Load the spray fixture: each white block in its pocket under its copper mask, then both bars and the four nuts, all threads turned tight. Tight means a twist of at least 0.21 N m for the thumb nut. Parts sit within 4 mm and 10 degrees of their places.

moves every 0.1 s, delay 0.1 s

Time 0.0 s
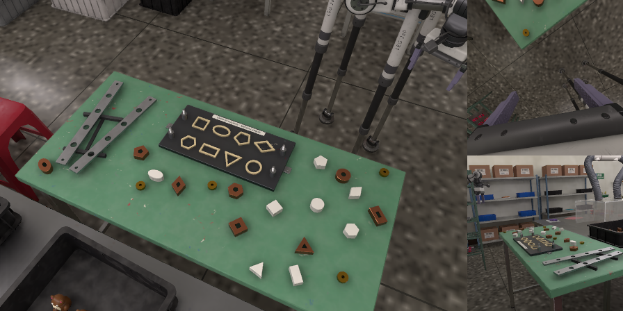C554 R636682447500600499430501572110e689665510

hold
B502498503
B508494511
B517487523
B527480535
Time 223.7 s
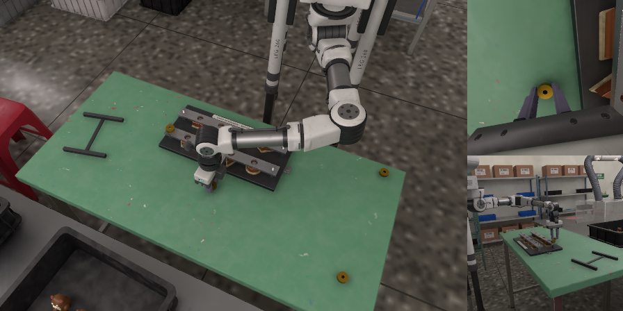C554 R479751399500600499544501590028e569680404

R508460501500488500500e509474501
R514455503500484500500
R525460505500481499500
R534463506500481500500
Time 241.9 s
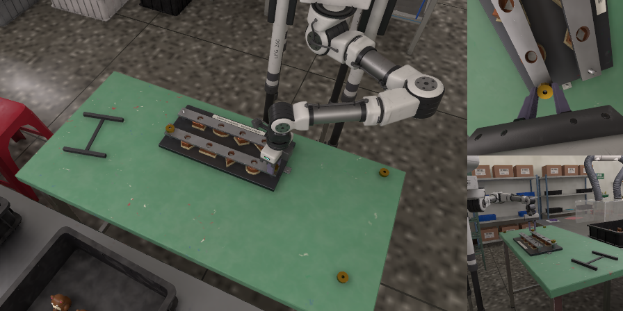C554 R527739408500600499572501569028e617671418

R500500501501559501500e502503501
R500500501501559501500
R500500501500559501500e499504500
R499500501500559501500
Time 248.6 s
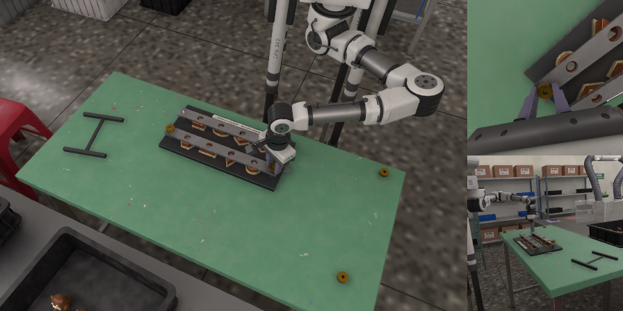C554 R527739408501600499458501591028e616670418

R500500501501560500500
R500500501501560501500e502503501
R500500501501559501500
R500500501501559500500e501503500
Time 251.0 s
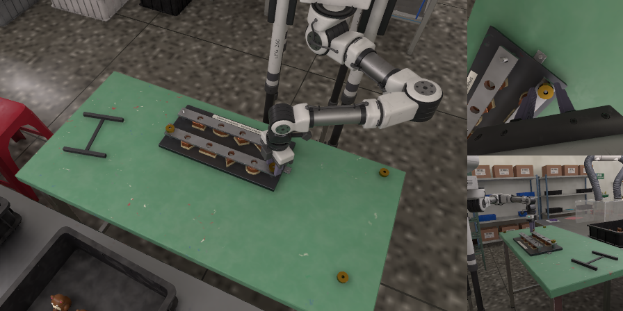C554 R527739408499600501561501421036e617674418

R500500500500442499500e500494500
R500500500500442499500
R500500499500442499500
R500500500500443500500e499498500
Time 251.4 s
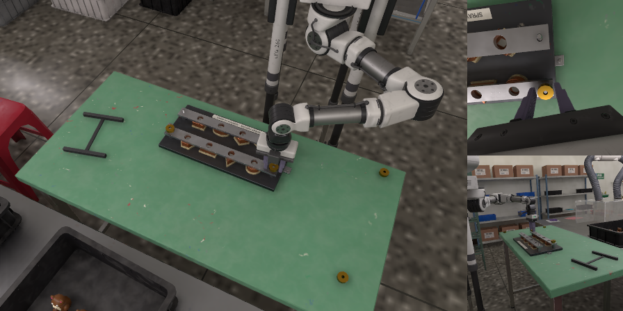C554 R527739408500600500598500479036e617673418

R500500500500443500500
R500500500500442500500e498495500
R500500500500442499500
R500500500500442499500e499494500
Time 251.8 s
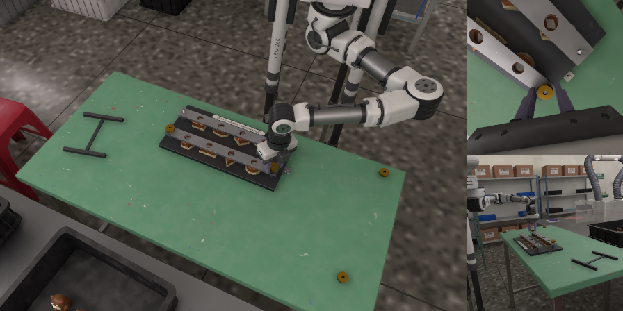C554 R527739408499600500583501556036e617672418

R500500500500443499500
R501500500500443499500
R500499500500442500500e500497500
R500500500500442500500
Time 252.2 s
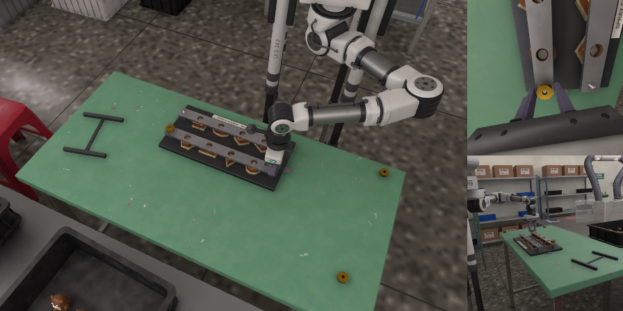C554 R527739408500600499508501600036e617671418

R500500500500442499500e498495499
R500501500500442499500
R500500500500442499500e500493500
R500500500500443500500
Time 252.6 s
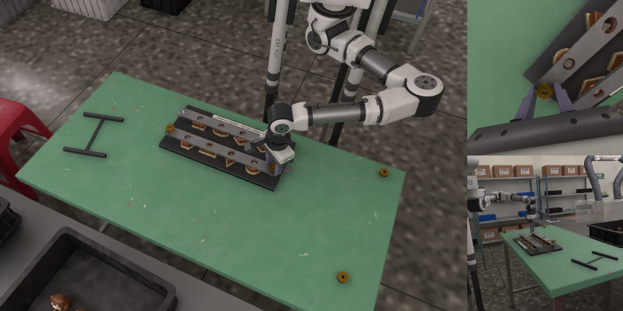C554 R527739408501600499433501574036e616669417

R500500500500443500500
R500500500500443500500e498497500
R500500500500442499500
R500500500500442499500e498493500
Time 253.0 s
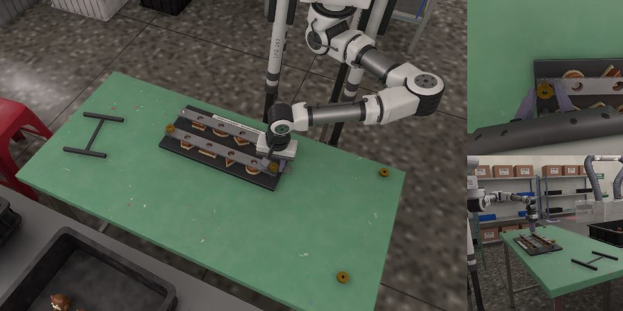C554 R527739408501600500400501503036e616667417

R500500500500442500500
R500500500500446500500
R500500501500465500500e500496501
hold
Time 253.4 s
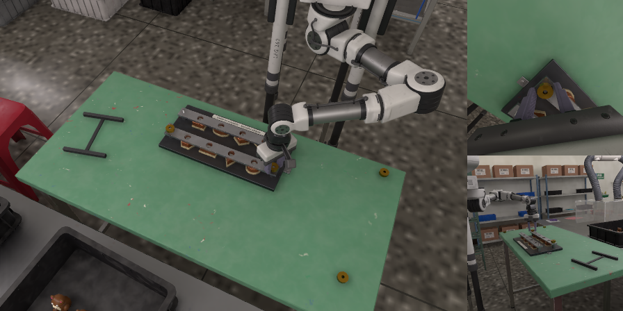C554 R527739408500600501421501439036e616666418

R500500500500498500500
R500500499500500500464
hold
R500500500
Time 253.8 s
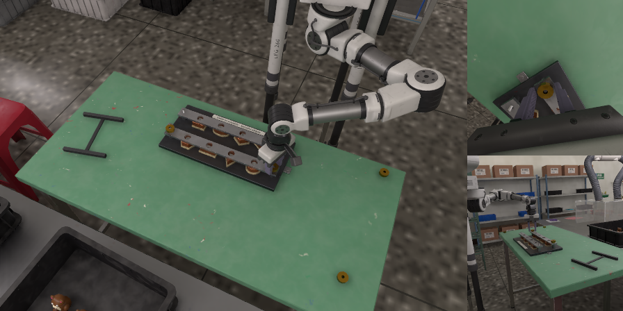C554 R527739408500600501429501429036e616665418

hold
hold
hold
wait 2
R500500501500522500500
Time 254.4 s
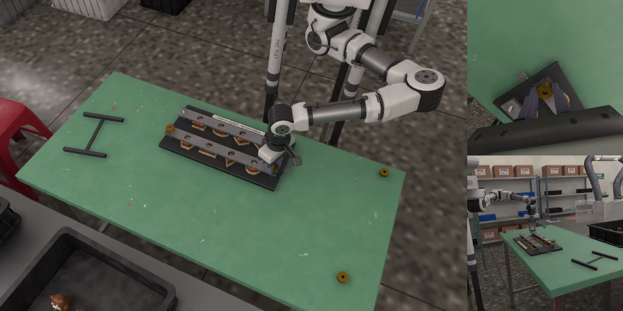C554 R527739408500600501429501429028e616665418

R501500501500545500500e499505499
R501500501500557500500
R500500500500558500500e500504499
R500500500500559501500
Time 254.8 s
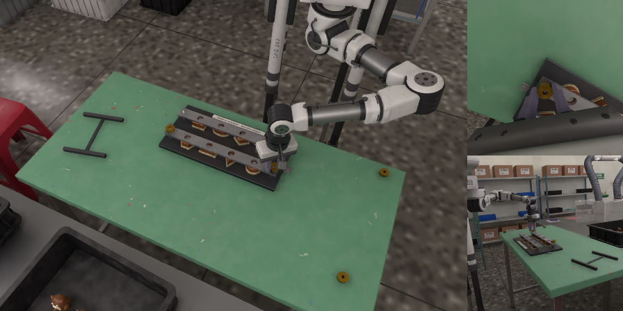C554 R527740408501600500401501490028e616667417

R500500500500559501500e500504500
R500500500501558501500
R500500500501558501500e502501501
R500500500500558501500
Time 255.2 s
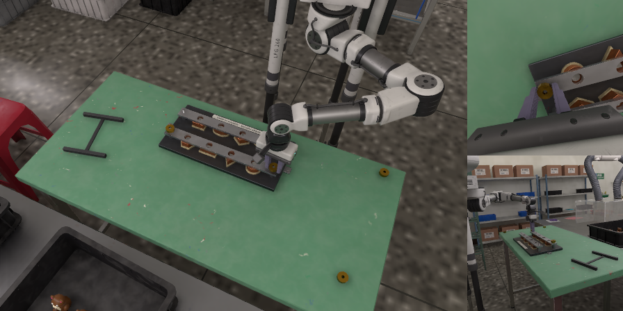C554 R527740408501600500425501566028e616669417

R500500500500558501500
R500500500500558501500e503505501
R500500500500558501500
R500500500500558500500e500502500
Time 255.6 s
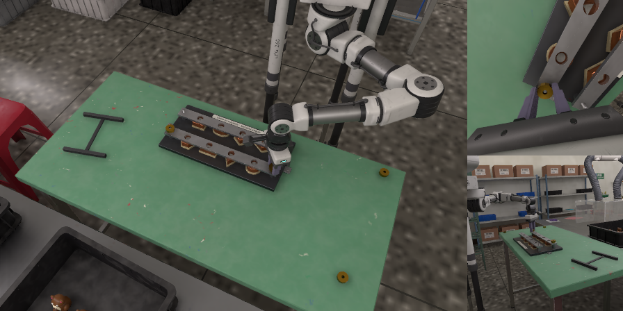C554 R527740408500600499496501600028e617670418

R500500500500558500500
R499500500501558501500e500503500
R499500500501558501500
R499500500500558501500e502502501
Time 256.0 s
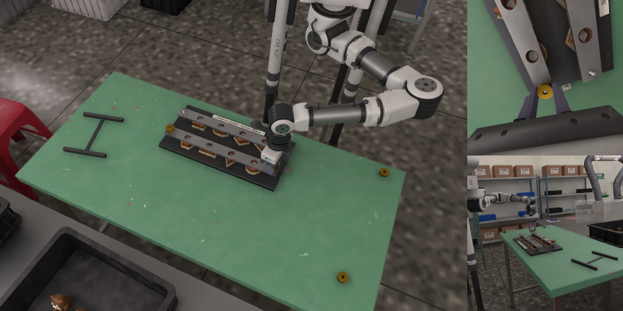C554 R527740408500600499562501579028e617672418

R499500500500558500500
R499500501500559501500e499501500
R499500501500558501500
R499500501500558501500
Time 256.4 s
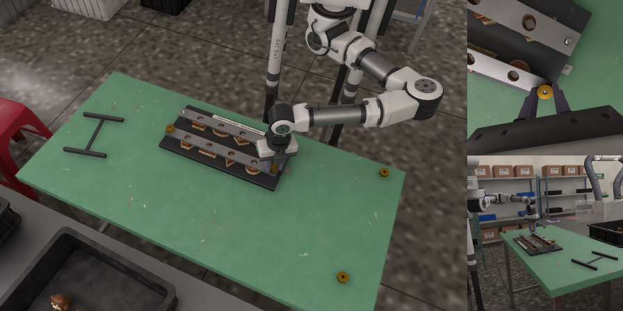C554 R527740408500600499600500509028e617672418

R500500501501556501500e500505500
R500500501501547501500
R500500501501535501500
R499500501501525501500
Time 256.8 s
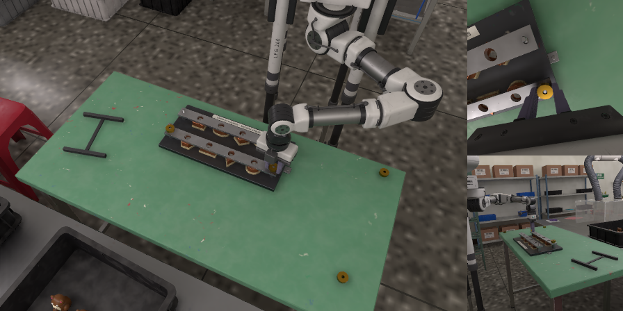C554 R527740408500600500579500439028e617674417

R499500501501520501500e502499501
R500500501501516501500
R500500501501512501500
R500500501501508500500
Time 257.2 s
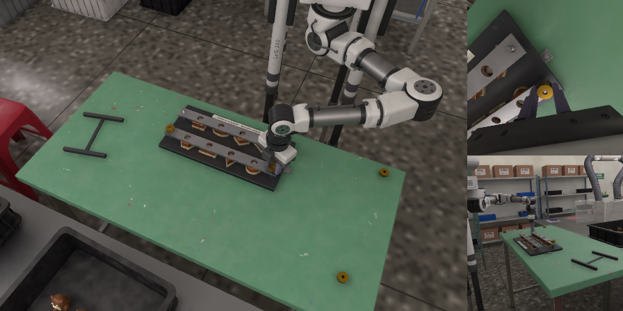C554 R527740408500600500565500424028e617673418

R500500501500504500500
hold
hold
R499500501500501500511
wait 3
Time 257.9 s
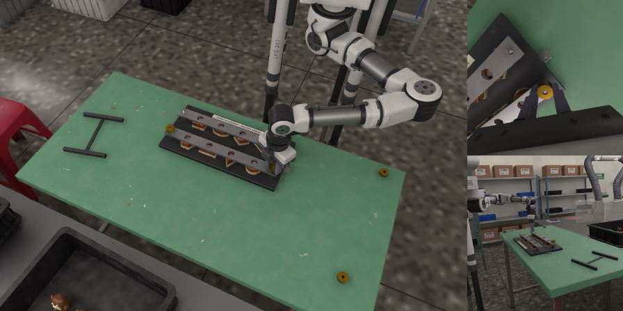C554 R527740408500600500562500422028e617674418

hold
hold
hold
hold
hold
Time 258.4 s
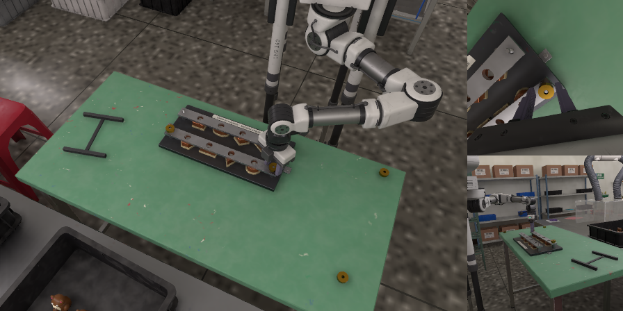C554 R527740408500600500561500421039e617674417

R502488497500499500504
R504478493500497500500
R510476482500491500500
R515483471500485500500
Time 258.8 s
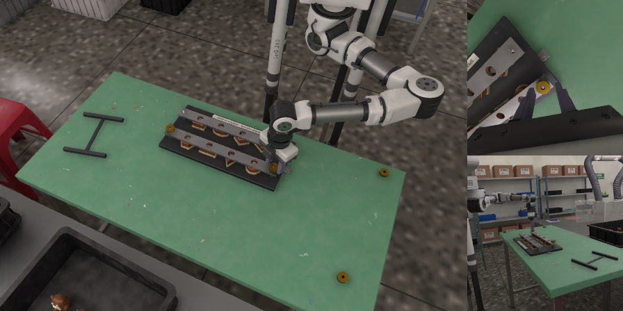C554 R529733405500600500566500424043e618671419

R519489463500481500500e509492507
R520493462500481500500
R520495462500481500500
R521498462500481500500
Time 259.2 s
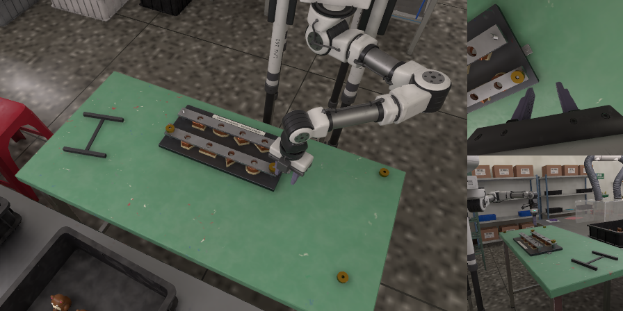C554 R536729390499600501583501444043e622669421

R521498461499481500500e502498502
R520499461499481499500e501497501
R520499461499481499500e498497499
R520500461500481500500e497500498
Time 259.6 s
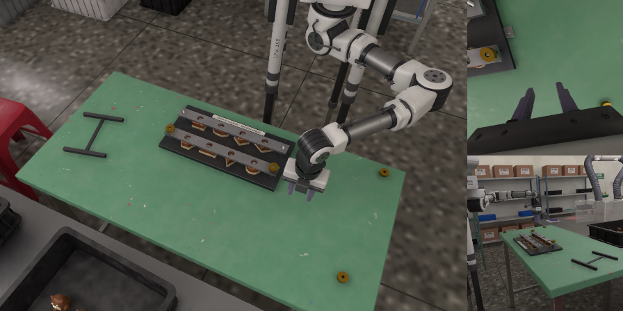C554 R545729374500600500595500469043e622669421

R520500461499481500500
R520501462499481500500
R520502462499482499500
R521502461500482499500e490501493
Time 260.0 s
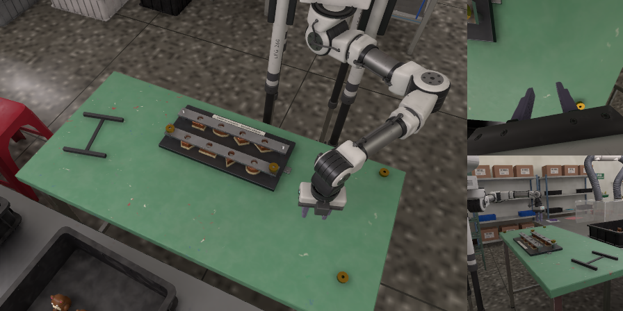C554 R553729358500600499600500495043e620670420

R520503461500481500500e488500492
R520504462499481500500
R520507462499481500500
R520509462499481499500
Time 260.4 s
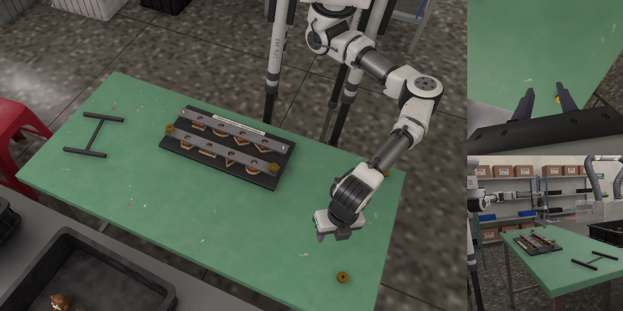C554 R561730342500600499598500521043e614671416

R519513464500481499500
R517517466500482499500
R514523473499484500500e482511491
R510527481499488500500
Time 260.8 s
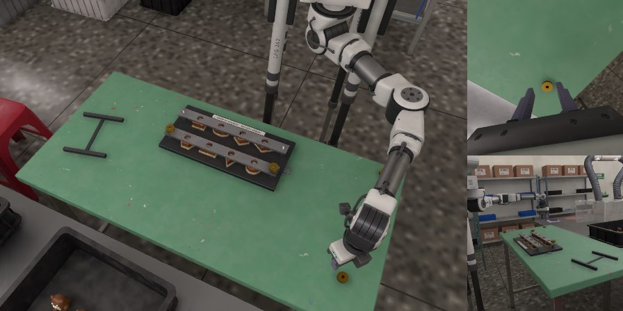C554 R568737329500600500589500545043e606676411

R505524490499493500500
R501517496
R500510500
hold
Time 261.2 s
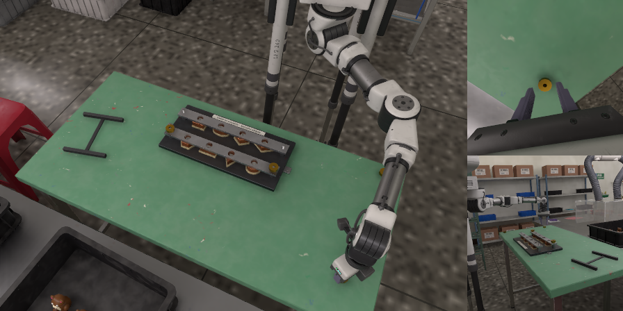C554 R569744326500600499586500551043e604680411

hold
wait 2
R500506499
R500512499
R499515499
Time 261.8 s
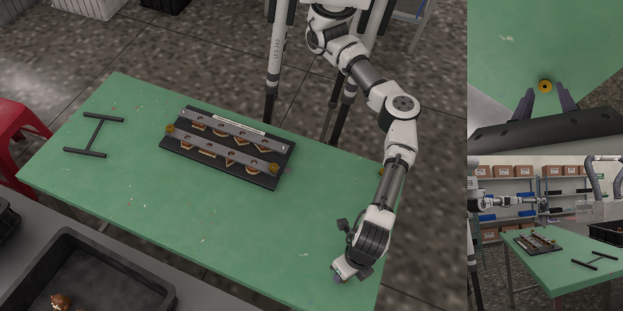C554 R569745326500600499586500551043e604680411

R500513500
R500508500
hold
hold
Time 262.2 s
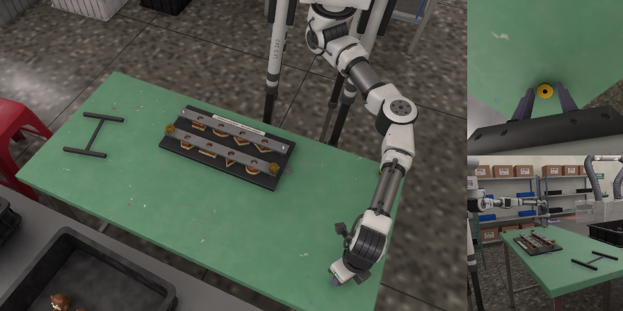C554 R569750326500600499586500551043e603683410

R500500500500500500460
R500500500500500500460
R500500500500500500460
hold
R500500500500500500462
hold
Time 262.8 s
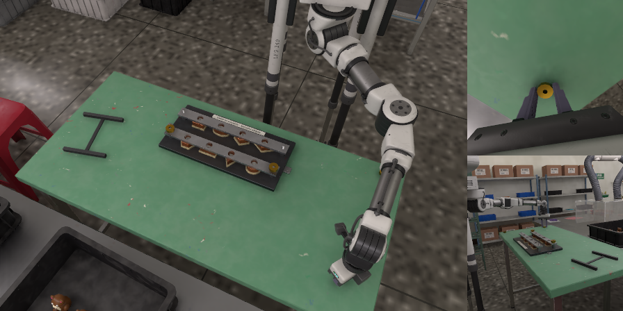C554 R569750326500600499586500551028e603683410

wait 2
R499487501500497500500
R499472504500494500500e506483501
R496458513500488500500e513473505
R493454523500483500500
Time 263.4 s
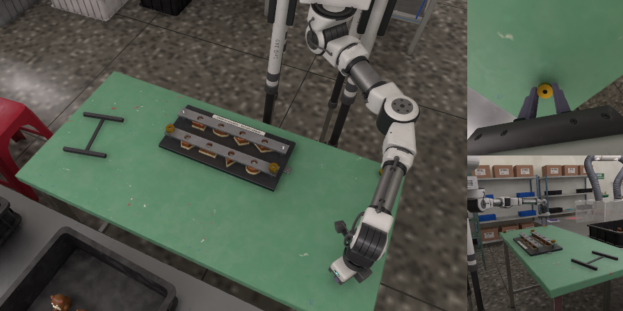C554 R569743327500600499583501555028e606677411

R489460536500481500500
R486467545501480500500
R484477552501480500500e528480519
R482484555501480500500e525481519
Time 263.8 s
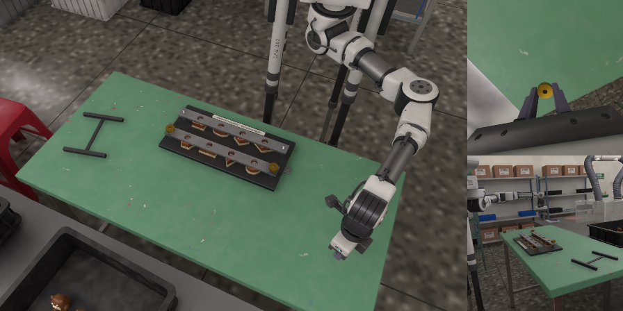C554 R564728342501600498566501576028e617668418

R482491557501480500500e523485519
R481495557501480500500e520489517
R482498557501480500500e518492516
R481499557501480501500e515490515
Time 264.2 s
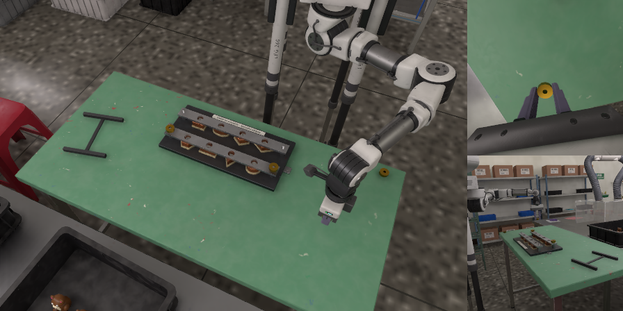C554 R557725365501600499542501591028e626663426

R481500557500479501500
R481500557500479500500
R481500557501480500500e506488509
R481500557501480501500
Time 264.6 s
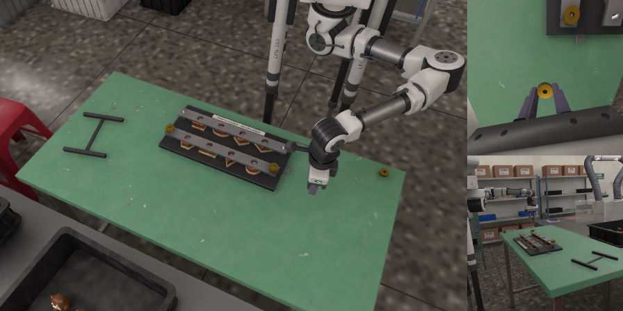C554 R550725388501600498515502599028e630659430

R481501557501480501500
R481502557500480500500e499489502
R482505556500480500500e493488498
R482507553500481500500e490488495
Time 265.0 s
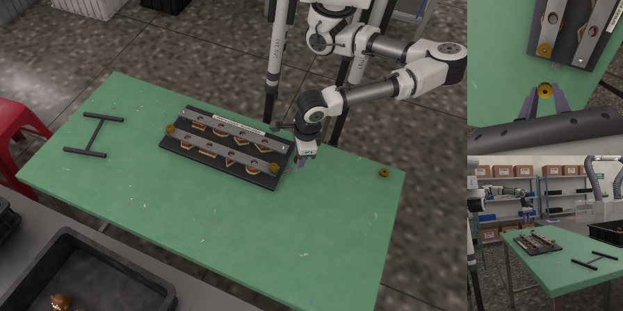C554 R543726411501600498487502599028e629654432

R485512545501484501500e489493493
R488515535501488501500e489499491
R493517520
R496516509
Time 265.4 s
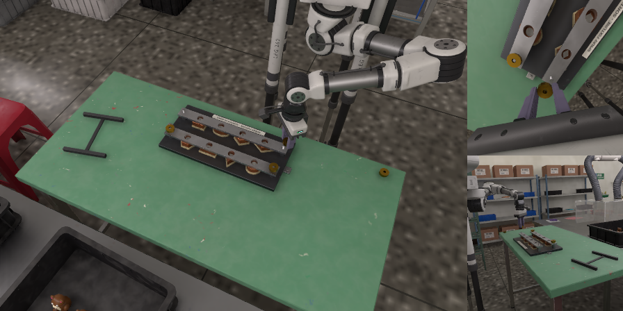C554 R537731428501600499467501594028e625653428

R499510502
R500504500500500500500
R500500500
hold
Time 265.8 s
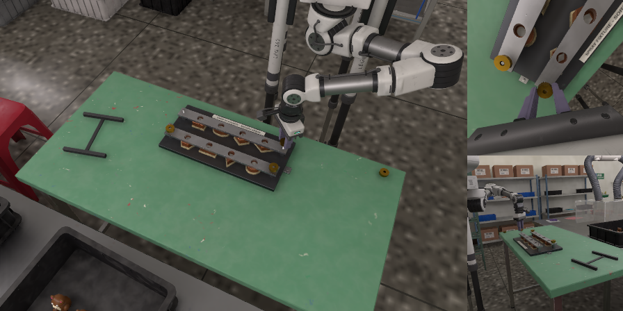C554 R537735429500600499467501594028e625654427

hold
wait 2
R500502500
R500504500
R500505500
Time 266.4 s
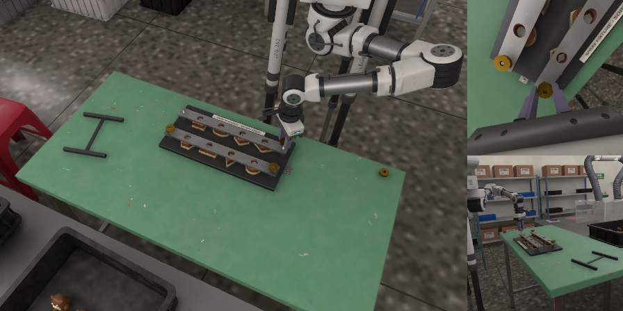C554 R537735429500600499467501594028e625655427

R500504500
R500504500
R500505500
R500505500
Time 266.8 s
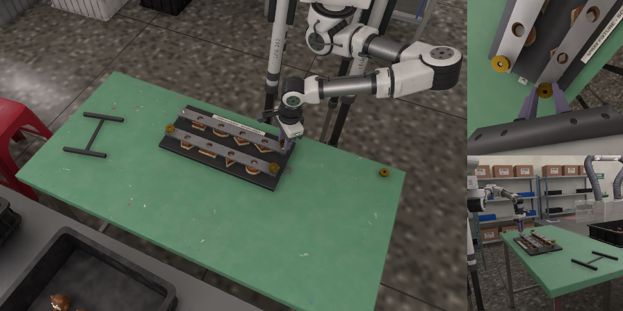C554 R537737429500600499467501594028e624656426

R500505500
hold
hold
R500501501500520500500e501501500
